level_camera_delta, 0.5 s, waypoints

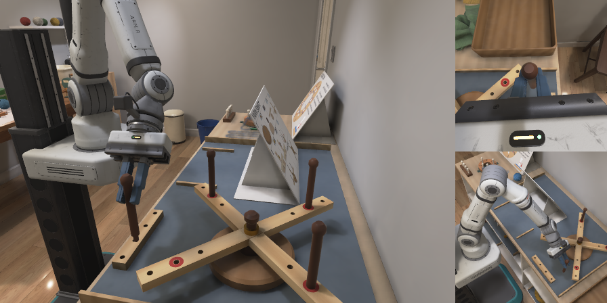R -179 278 450, -10 70 -70, -99 -1 14, 15. Base. Camera 480, 0 39 92, 100 1 0

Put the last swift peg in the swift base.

R571497449500489500492
